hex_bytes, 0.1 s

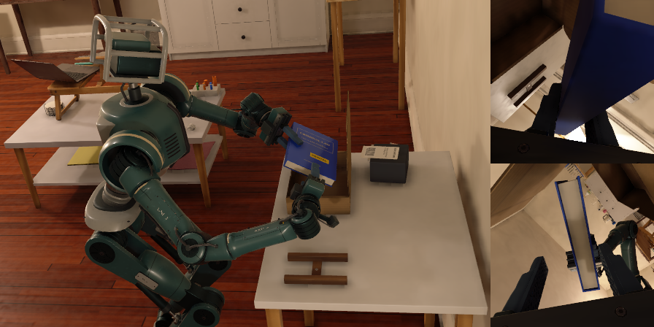R 74 898 1449, 14 -5 99, -47 88 11, 59. L 48 882 1600, 57 38 -73, 47 -88 -8, 26. Base. Camera 1068, -6 50 86, 99 12 0

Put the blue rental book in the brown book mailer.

84D7C876B8078D08357308B47B180181D8057D9E34800800800
